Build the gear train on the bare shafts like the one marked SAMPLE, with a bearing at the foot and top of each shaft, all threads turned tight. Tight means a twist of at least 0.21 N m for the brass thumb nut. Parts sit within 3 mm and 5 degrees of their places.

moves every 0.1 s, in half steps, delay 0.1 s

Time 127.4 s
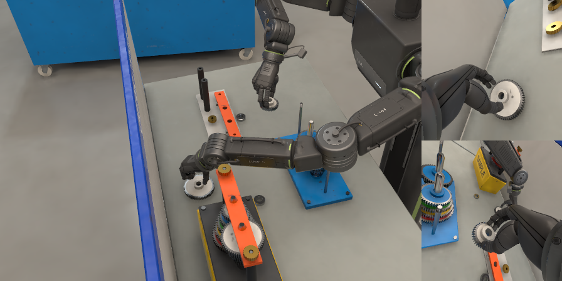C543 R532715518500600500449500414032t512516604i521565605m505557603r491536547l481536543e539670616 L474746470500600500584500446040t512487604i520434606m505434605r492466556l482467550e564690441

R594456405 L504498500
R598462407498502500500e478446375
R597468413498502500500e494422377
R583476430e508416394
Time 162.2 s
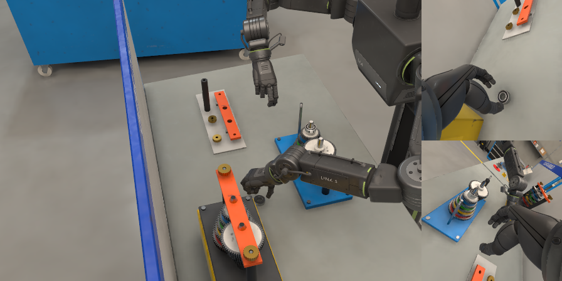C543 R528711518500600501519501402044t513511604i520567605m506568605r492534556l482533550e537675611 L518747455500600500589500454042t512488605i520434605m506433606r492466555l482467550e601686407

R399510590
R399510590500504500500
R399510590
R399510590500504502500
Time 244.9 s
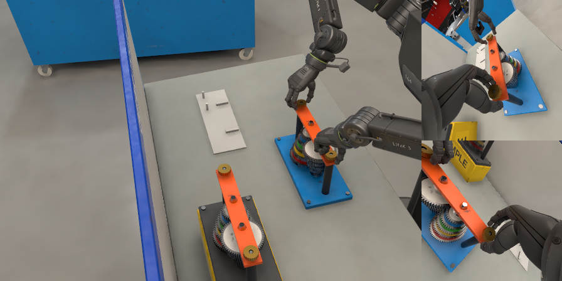C543 R554715512501600501416501446037t512514604i520564605m505564605r491534552l482533548e578642594 L565715458501600498561498421036t513485604i520436606m505436605r491466554l482467549e627649389

R500498502498394502500r500500502 L504496502502384502500r500500501l500500501e483510504
R498498500498388502500l501500501e503556534 L498496500502374504500
R496498500496382502500r500500502 L494496499501364506500
R498498500496376500500 L496494502501358506500e416456578
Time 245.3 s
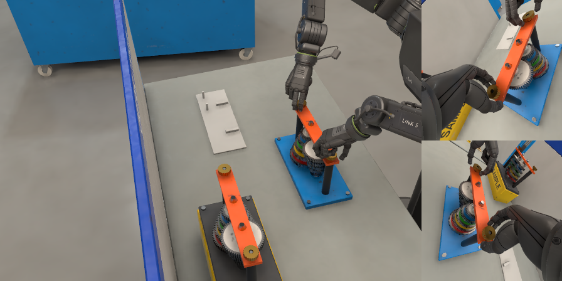C543 R554715512500600502462502407036t513515604i520564605m505564605r491534554l482533550e581651603 L566715458502600499597497476037t513485604i520436606m505436605r491466555l482467550e626647390

R500498502496372500500 L498496504500356504500e412418620
R502496500496370500500 L500496502498356502500e422386661
R504496498496370498500 L500498500496356502500e439378689
R504496496496370498500e446522420 L500496496496354502500e458394697
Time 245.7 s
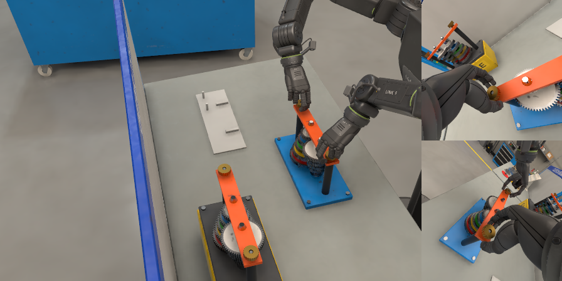C543 R553715513500600502533502406036t513515604i520564605m505564605r491534555l482533550e575661601 L566715459502600502584498554037t513485604i520436606m505436605r491466555l482467550e613636406

R504498496496396498500 L502494496496382502500e473432654
R504496496496434500500 L502494498496426502500
hold
hold
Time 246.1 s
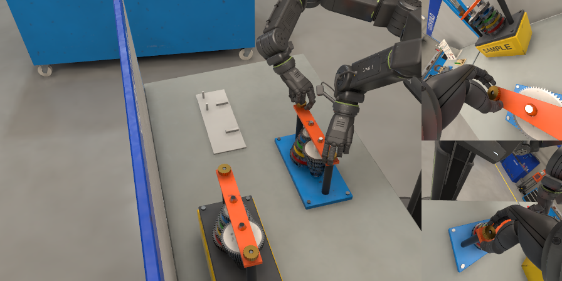C543 R553715513500600500577499436036t513515604i520564605m505564605r491534555l482533550e568664590 L565715458500600500539500592037t513485604i520436606m505436605r491466555l482467550e608623432

L502498498
hold
R502500500502502500500t500503500i500497500m500497500 Lt500497500i500504500m501503500
R502500500502506500500t500505500i500495500m500495500 L502498498500504500500t500495500i500506500m501504500
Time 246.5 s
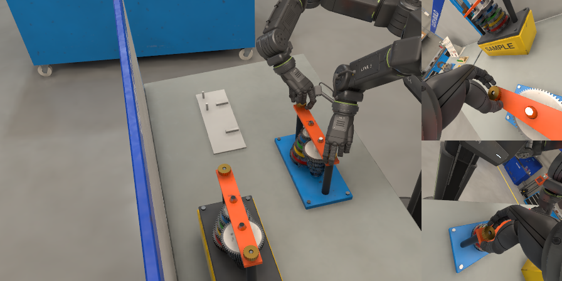C543 R553715512500600499578500438036t513515604i520564605m505564605r491534555l482533550e568664589 L566715458500600500536500593036t513485604i520436606m505436605r491466555l482467550e608622433

R502500498500510500500i500495500m500495500 L502498498500508500500i500506500m500505500
R502500498500514500500t500504500i500495500m500495500 L502498498500514502500t500496500i500506500m500505500
R502500500500528500500t500504500i500501500m500501500 L502500498500528502500t500496500m500505500
R502500500500562500500i500501500m500501500 L502500498500564500500t499500500i500501500m500499500
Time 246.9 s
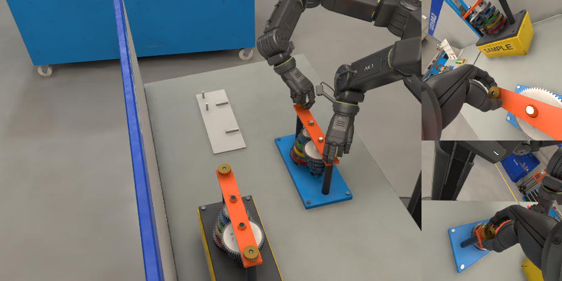C543 R554715512500600500574500433026t513520604i520559606m505559605r491534555l482533550e568664590 L565715458500600500541500591026t513481605i520443606m505442605r491466555l482467550e608622433

R502500500500598500500i500496499m500497499e540480560 L502500500500602498500t500491498i499505499m500502499r500500499l500500499e536510415
R502498500500622502500t501509497i499490498m500491497r500500498l500500498 L504500500500628498500t500483495i499508497m500506497r500500497l501500498e544550358
R502496498500632502500t501517494i499487497m500488496 L506498501502638500500t501479494i499510497m499509497e550596318
R502496496498630500500t501517494i498487497r500500497 L504498496502636502500t500481494l501500498e559628313
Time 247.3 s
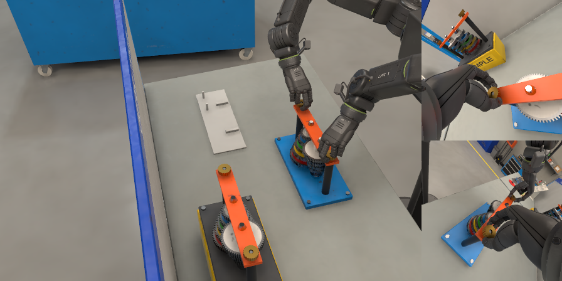C543 R553715513500600501529501404023t513524604i521560605m505559605r491534554l482533549e574661598 L565715459502600500583499555023t514479604i520445605m506442605r491466554l482467548e613624421

R502496498496624500500l501500498e536444522 L502498496502632504500t499481494i498511496m500511496r500500498l501500498e570632338
R504496500496622500500t501518494m499491497r500500498e519474512 L503498494502628504500r500500498e577618375
R502496498498622502500r500500498l501500498e500494496 L503498494500630502500i498511497r500500498l500500498e567590412
R500496498498624502500i498489497r500500498l500500498 L501498494502630502500r500500498l500500498
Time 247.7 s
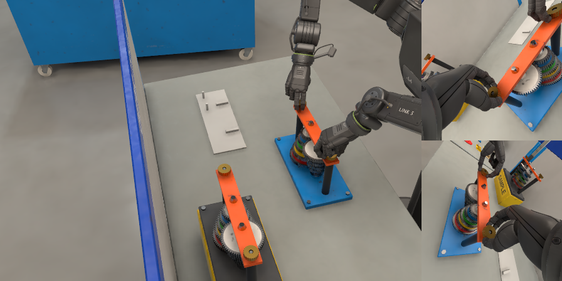C543 R554715513501600502459502409022t513523604i521558605m505558605r492534552l483533547e580653604 L566715459502600500598498483022t515478604i520445605m506442605r491466551l483467546e622643394

R498496498498624504500 L498498496502628502500e528570459
R498496498498624504500r500500498l500500498e463464424 L498498496504628504500t498482494r500499498l500499498e503580472
R498496496498628504500e465430390 L496498496504632502500
R498496496498634502500e480392353 L496498496506638501500
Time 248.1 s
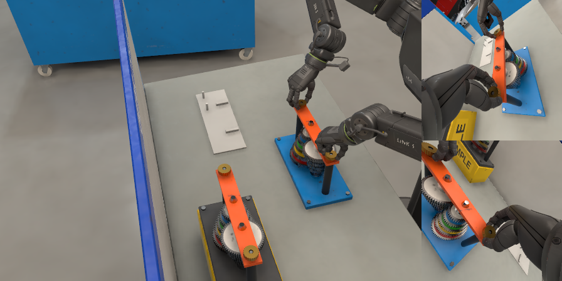C543 R554715513501600501410502457022t513523604i521558605m505557605r492534550l482533545e576651597 L566715458501600497562497421022t515478604i520444605m506442605r492466549l482467544e628655386

R498496498500636502500r500501499l500501499e503370325 L498498498506644501500t497482494r500499498l500499499
R498496500502638502500e531368310 L498498500506646499500
R498496502504640502500e542394317 L498498500506646499500e408512561
R498494502502624502500 L498496502504628498500e415488566
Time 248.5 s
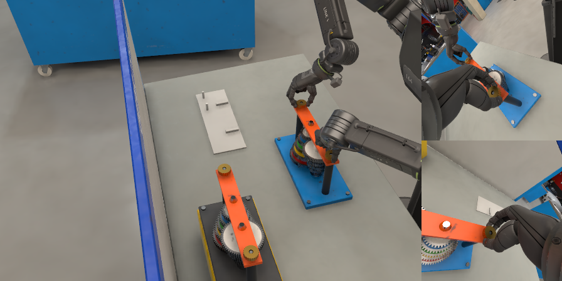C543 R554715512501600500405501531022t511522604i521557605m505557605r492534548l482534544e575632572 L566715458500600498486498401022t516477604i520444606m506442605r492465547l482465543e619664389

R500496502502584502500t504519494i498491498m500492497r500501499l500501499 L498496502504586498500
R500496502 L498496504502544500500
R500496502500516500500
hold
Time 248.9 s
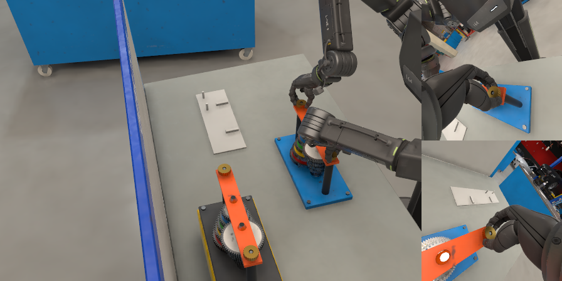C543 R554715512500600500428499570022t511522604i520557605m505557605r492535547l482535543e578625555 L566715458500600500442500418022t515477604i520444606m506442605r492465547l482465543e609663397

hold
R500496502498494500500t504517495i499493498m500494498r500501499 L498498504500492500500t497485496i499511497m499510497r500499500
R500496502498480500500t502507498i500497499m500497499e507492511 L498498504500480500500t499494499i500505499m500504499e509492495
R500496502498446500500t500499500i500501500m500501500r500499500e518482526 L498498504498446500500t500501500i500499500m500499500r500501500
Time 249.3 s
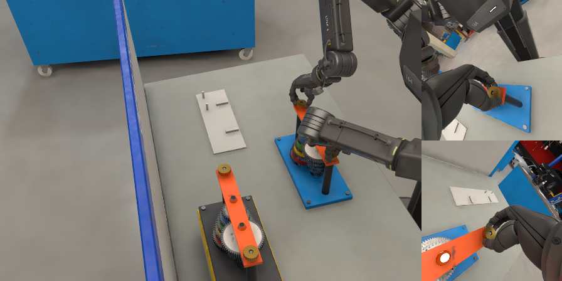C543 R554715512499600500428499569023t512522604i520557605m505557605r492536547l482535543e579625554 L566715458500600500443500418023t515478604i520444606m506441605r492464547l482465543e609662397

R498496502500412498500i500501500r500499501 L500498502498410500500r500501500
R500498502500388498500t499499500i500502500m500502500e507502593 L500498502500386500500t500501500i499498500m500498500e573480453
R504500502500378498500t499500500i500503500m500503500e484548639 L502498502502374500500t500502500i499499500m500498500
R506500503498374498500t498498499i500505500m500505500e471596674 L502496504502370500500t500505500i499497500m500496500
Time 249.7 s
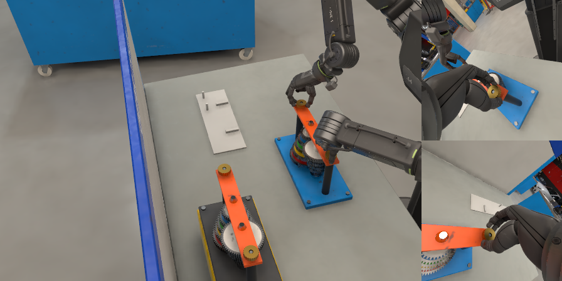C543 R553715512500600501404500528029t513517604i520558605m505559605r492535548l482535543e581623562 L565715457500600499489499401027t515479604i521440606m506439605r492465547l482465543e616660392

R504500502498374500500t500497500i500505500r500500503l500500502e474632686 L502496504502370500500t499505500i499495499m500495500r500502502l501502502e564452480
R499500506498378502500r500499503l500499503e496626664 L502496504504374502500m500497500r500501505l500501504e549444495
R499498506498380502500r500499506l501498505e513610634 L504496504504378502500t499502500i500498499m499501500e530458501
R502498504498380502500t501500500l500499503 L506496505504380502500t499501500i500501500r500500503l500500502e508484503
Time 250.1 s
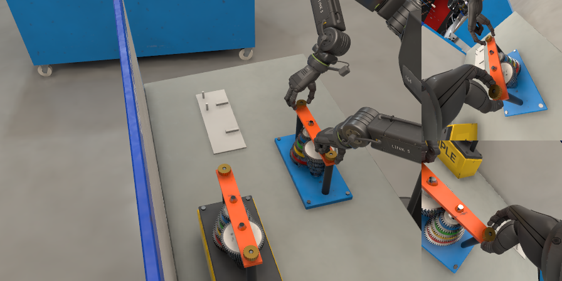C543 R554715512501600501409502459036t512515604i520563605m505563605r492534550l482534545e577639589 L565715457501600498559498419037t514484604i520435605m506434605r492466551l482467545e627652388

R502498502496378502500e521568572 L504496502502376502500r500500502l500500503
R500498500496374502500r500500502l500500501e511562551 L498496502502372504500r500500502
R496496500496374500500l501499503 L494494501502368504500t499500500
R496496502494374499500 L496496504502368504500r500500502l500500501e421460571
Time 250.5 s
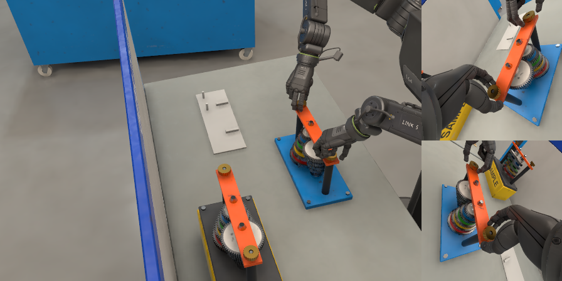C543 R554715512501600503457503410036t513515604i520564605m505563605r492534555l482533548e580651603 L566715458502600499597498476036t513485604i520436605m505437605r492466554l482467549e626649389

R498496500494372499500 L498496504500368504500e416428602
R500496498494372497500 L500496502498370504500l501500501e424396639
R502496498494372497500 L502496498496368502500e439378671
R504496498494372497500e449524427 L502496496496368502500e457384687
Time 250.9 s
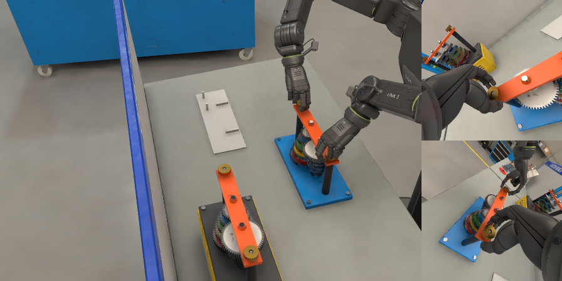C543 R553715513500600502527502404036t513515604i520564605m505563605r492534555l482532550e576660601 L566715459501600502588498548036t513485604i520437605m505437605r492466555l482467550e614639404

R504496498496374500500e450510417 L502496496496370502500e469414676
R504498496496406500500 L500496498496400502500
R502498496498446500500 L502496498
R502498496500478500500 L502498498500474500500
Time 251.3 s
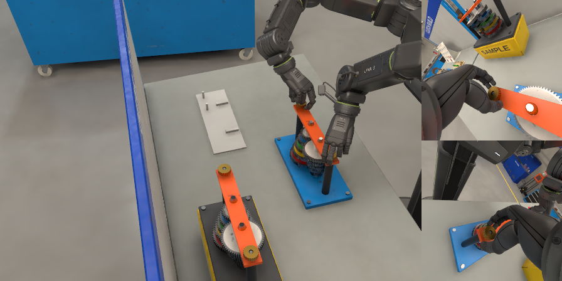C543 R553715513500600500579500439036t513515604i520564605m505563605r492534555l482532550e568663590 L565715458500600500540500591036t513485604i520437605m505437605r492466555l482467550e608623430

L504498498500492500500
hold
hold
hold
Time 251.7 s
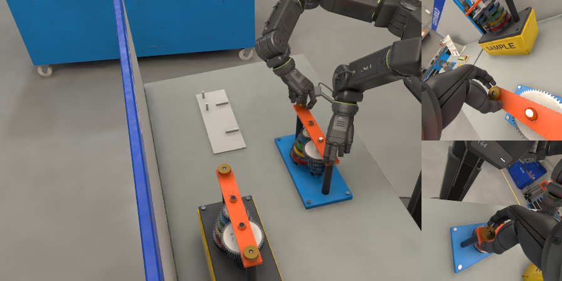C543 R554715512500600500583500444036t513515604i520564605m505563605r492534555l482532550e567663588 L566715458500600500534500594036t513485604i520437605m505437605r492466555l482467550e607623433

hold
R502502498
hold
hold
hold
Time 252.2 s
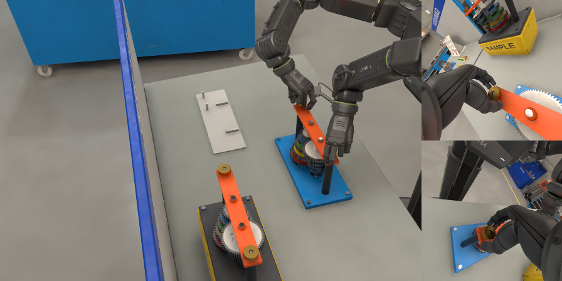C543 R553715512500600500583500444036t513515604i520564605m505563605r492534555l482532550e567663588 L565715458500600500535500594036t513485604i520437605m505437605r492466555l482467550e607623433

R502498498500504500500t500501500i500498500m501499500 L502498500500504500500t500499500i500501500m500502500e502498504
R502498498500508500500t500505500i500495500m501495500e502496502 L502498500500508500500t500495500i500505500m500505500
R502498500500514500500i500495500e504492504 L502498500500514500500
R504498500500524500500t500504500i500495500m500495500 L502500500500524500500t500496500i500505500m500505500
R502498500500554500500t500504500i500499500m499500500 L502500498500558500500t500496500i500505500m500505500
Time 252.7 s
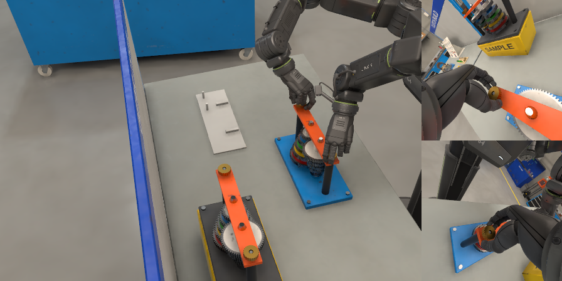C543 R553715512500600500580500441029t513518604i520560605m506560605r492534555l482532550e567663588 L565715458500600500538500592028t513481604i520440605m505441605r492466555l482467550e608622433

R502500500500584500500m500501500e534490560 L502500498500592500500t500498500i500501500m500501500
R502498500500608502500t500504500m500501500 L504500500500618500500t500492498i500502499m500502498r500500499l500500499e538532381
R504498498500618500500t500503499i499496499m500496499 L506500501500630500500t500486496i500505498m500505497r500500497l500500498e543578333
R502496496498620500500t501510497i499491498m500491497r500500498l500500498 L506498501502634500500t500482495i499508498m500507497e553622310
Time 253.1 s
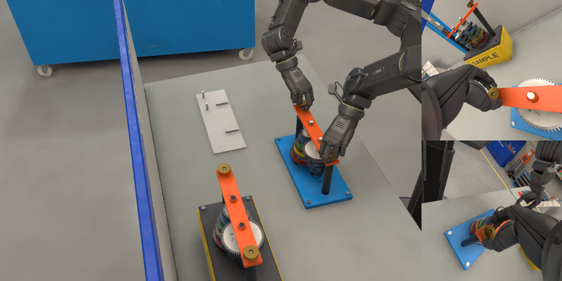C543 R553715513500600501551501414026t513522604i521560606m505561606r492534555l482532550e572661596 L565715458501600500573500568025t514480605i520443605m505442605r492466555l482467550e612622424

R502498496498620500500t502517494i498488497m499489496 L502498496502634502500t500483495i499509498m500510497l500500498e566642322
R502496498498620502500t502519494i498488497r500500497l501500498e534450519 L501498494502634502500r500500498l500500498e574624359
R504496500498620502500t501520494m500493498l501500498e519470508 L501498494502632504500t499484495r500500498e572602397
R502496498496618502500r500500498 L500498496502630502500r500500498l501499498
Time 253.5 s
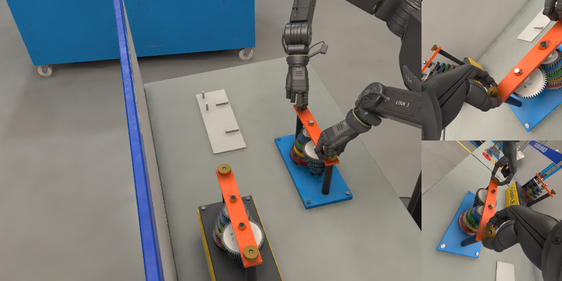C543 R554716513500600502484502401022t513522604i521558605m505557604r492534553l482532548e580652603 L566715459502600500600498498022t515477604i520444605m505442605r492466552l482467547e621642396

R500496498496616502500r500500498l500500498 L498498496502626504500r500500498e536558457
R500496496496618502500m500491497r500500498l500500498 L498496496504626504500e513564471
R498496496498620502500 L496498496504628502500t498483495r500499498l500500498
R498496496498622502500t503519494r500500498l500501498e463454406 L496498498504632500500
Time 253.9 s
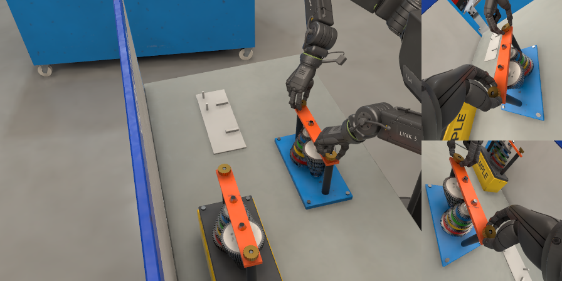C543 R554716513501600501426502432022t512523604i521558605m505558605r492534551l483533546e579649600 L566715458501600498573498432022t515478604i520444605m505442605r492466550l483466545e628653387

R498496496500622502500e474422375 L498498498506636501500
R498496496500624502500e493396351 L498498500506638499500t496484495r499499499l500499499
R498496498502624502500t504519493r499501499l500501499e514386335 L498498500506636499500e417526548
R498496500502622502500e537390329 L498496502504632498500e412508560
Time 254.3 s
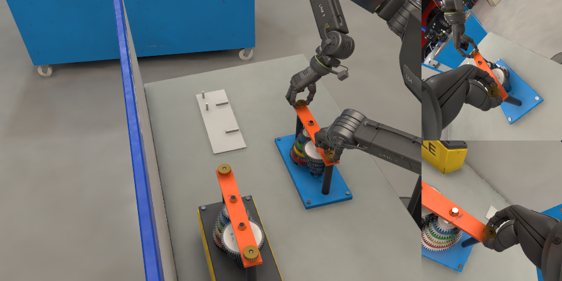C543 R554716512502600500400502495022t511523604i520557605m505557605r492533549l482533544e574639582 L566715458500600498506498400022t516477604i521444605m505442605r492465548l482466543e621662388

R498496500502618502500e546410338 L500498504504630498500e414462580
R500494500502594502500t506520494i498491498r500501499l500501499e543440374 L498496504502602498500t495484494r500499499e432432580
R500494500502558502500 L498496504502562498500
hold
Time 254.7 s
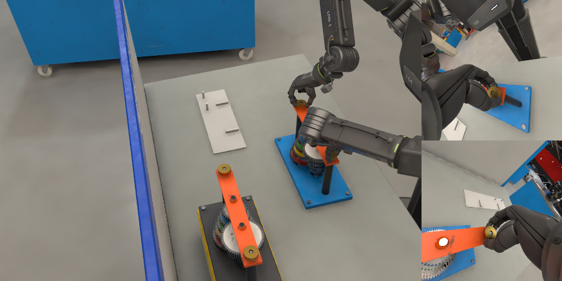C543 R554715512501600500417500556022t510522604i520557605m505557605r491535548l482534543e580624557 L566715458500600500439500421022t514477604i520444605m505442605r491465547l482465543e608658399

hold
hold
hold
R498496500498492500500t504514496i499493498m500494498r500501500 L500496504500492500500t498489497i499506498m500507497
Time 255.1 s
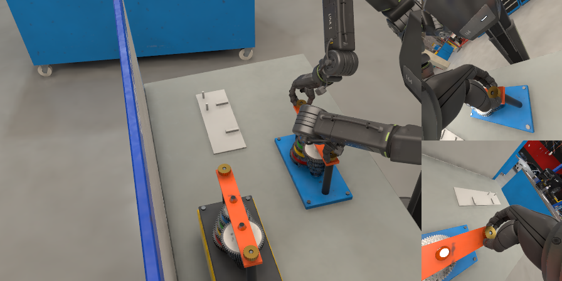C543 R554715512500600501424499565022t511522604i520557606m505557605r492535547l482535543e581622553 L566715457500600500430501429022t514477604i520444605m505442605r491464547l482465543e606655402

R498496500498480500500t501504499i500498499m500498499r500501500 L499496506500478500500t499497499i500502499m500502499e511492493
R498496502498448500500t500499500i500501500m500501500r500499500 L500496504498442502500t500501500i500499500m500499500
R500498502500416498500t500499500i500502500m500502500r500499500 L500498504498404500500t500501500i500499500m500499500e557500449
R502498502500390498500t500499500i500503500m500502500e482530617 L500498504500378500500t500502500i499498500m500498500e577512433
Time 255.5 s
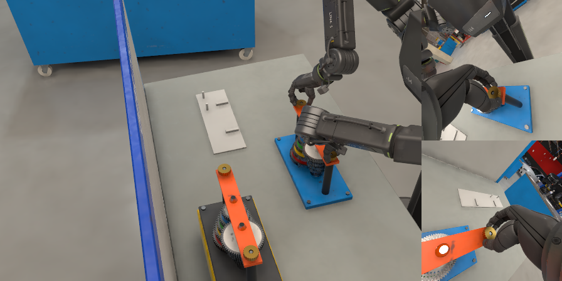C543 R554715512499600500417499556025t511520604i520557605m505558605r492535547l482535543e582622555 L566715458500600500439500421024t514479604i521443605m505441605r491464547l482465543e608654400

R504498500500380498500i500503500m500503500e466576659 L500496504502366500500t500502500i499498500m500498500
R504500502498376500500t499496499i500505500m500505500r500500501l500500501e462618685 L502496504502360500500t500504500i499495500m500496500r500500501l500500501e583488450
R500500504498378502500t501496500m500503500r500499503l500499503e476638681 L502496504502362500500t499504501i499496500r500501503l500501503e576474465
R499498508498386504500m500502500l500498505 L501494506504372502500t499504501i499496500m500499500l501503504e558460484
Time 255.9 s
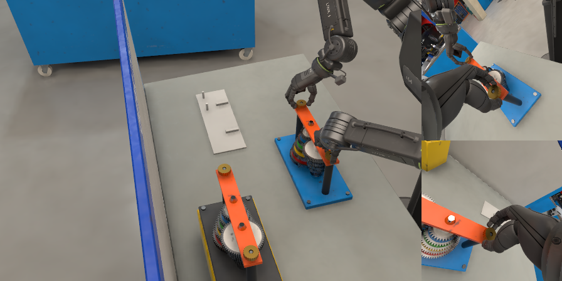C543 R554715511501600501400502495031t511518604i520561605m505562605r492535548l482535543e578630577 L565715457500600498507498400031t514481604i521438605m505438605r491464547l482465543e621654391

R499498506498396504500r500499505l500499503e517588612 L504494504504382502500i500499500r500501505l500501503e538446504
R500498504498398502500t501500500e522568585 L506496505504388502500e519460508
R500498502498398500500r500500503l500500501 L506498503502386500500i500501500r500500503l500500501e500496500
R500498502498394500500r500500503l501499502e511554547 L500498502502382502500l500500501
